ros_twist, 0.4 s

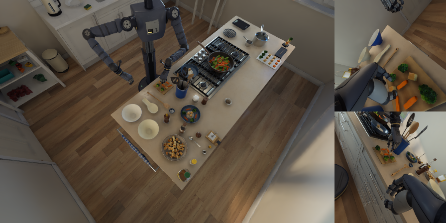R 370 -366 1029, 0 0 -100, 57 82 0, 16, tips 15 31 124, 21 62 125, 4 63 125, -13 63 122, -27 65 109. L 481 -31 993, 21 11 -97, -42 91 1, 16, tips 15 -25 124, 15 -68 126, 6 -44 74, -9 -40 66, -21 -39 60. Base. Camera 1322 -398 2210, -38 19 -91, 39 92 3

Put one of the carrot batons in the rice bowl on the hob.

right_twist: {linear: {x: 0.000, y: 0.000, z: 0.000}, angular: {x: 0.00, y: 0.00, z: 0.00}}
right_gripper: {position: 0.016}
right_thumb: {thumb_x: 0.000, thumb_y: 0.000, thumb_z: 0.000}
right_index: {index_x: 0.000, index_y: 0.000, index_z: 0.000}
right_middle: {middle_x: 0.000, middle_y: 0.000, middle_z: 0.000}
right_ring: {ring_x: 0.000, ring_y: 0.000, ring_z: 0.000}
right_little: {little_x: 0.000, little_y: 0.000, little_z: 0.000}
left_twist: {linear: {x: 0.003, y: -0.013, z: -0.028}, angular: {x: 0.01, y: -0.01, z: -0.01}}
left_gripper: {position: 0.016}
left_thumb: {thumb_x: 0.000, thumb_y: 0.000, thumb_z: 0.000}
left_index: {index_x: 0.000, index_y: 0.000, index_z: 0.000}
left_middle: {middle_x: 0.000, middle_y: 0.000, middle_z: 0.000}
left_ring: {ring_x: 0.000, ring_y: 0.000, ring_z: 0.000}
left_little: {little_x: 0.000, little_y: 0.000, little_z: 0.000}
cmd_vel: {linear: {x: 0.000, y: 0.000}, angular: {z: 0.000}}
